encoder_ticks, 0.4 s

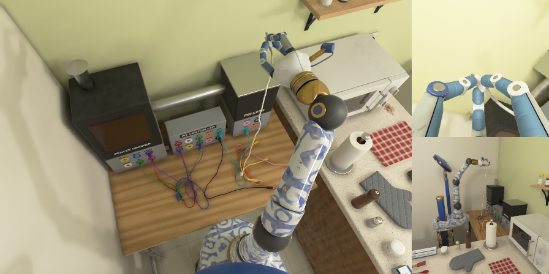R joints 41 -5 -2 52 -130 -62 -35, 471 -149 866, 99 1 -10, -10 0 -100, 9, tips 0 -15 147, 12 2 146, -10 2 145. Torso joints 587. Base. Camera 9 180 1335, 47 -15 -87, -32 -95 -1
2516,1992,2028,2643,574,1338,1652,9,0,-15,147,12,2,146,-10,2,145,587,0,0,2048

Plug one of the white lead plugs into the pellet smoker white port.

2516,1993,2028,2642,574,1338,1653,0,0,-15,147,-4,1,139,7,0,136,587,0,0,2048
